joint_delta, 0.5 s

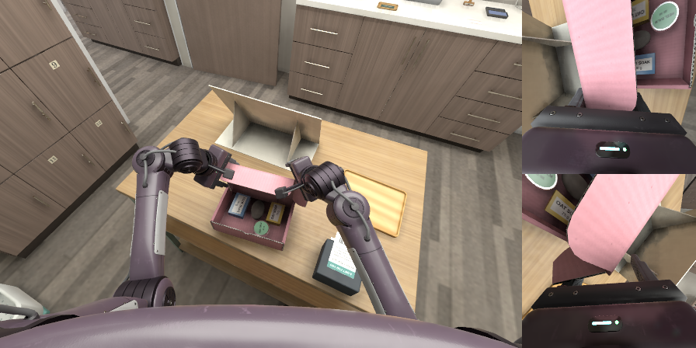R joints -1 9 -18 111 -14 -69 95, 529 -94 982, 58 17 -80, 67 45 58, 80. L joints 15 -2 8 91 -79 -70 131, 547 110 968, 37 -36 -86, -74 44 -50, 64. Torso joints 864. Base. Camera 129 0 1565, 58 2 -82, 3 -100 0

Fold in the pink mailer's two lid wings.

R500500500501500499500500 L536684317509535671669497 B500500500
